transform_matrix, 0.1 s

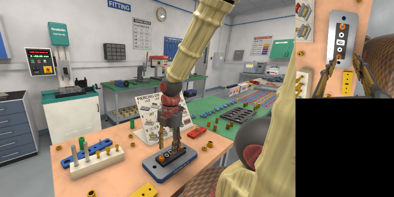R 342 17 117, 0 -1 -100, -95 -32 0, 57. Base. Camera -44 337 496, 83 -47 -29, -49 -87 1
matrix: 0.315 -0.949 0.001 0.342 -0.949 -0.315 -0.014 0.017 0.014 0.003 -1.000 0.117; gripper: 0.057
base: 0.000 0.000 0.000

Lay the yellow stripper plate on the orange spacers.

matrix: 0.282 -0.959 -0.003 0.325 -0.959 -0.282 -0.003 0.064 0.002 0.003 -1.000 0.106; gripper: 0.074
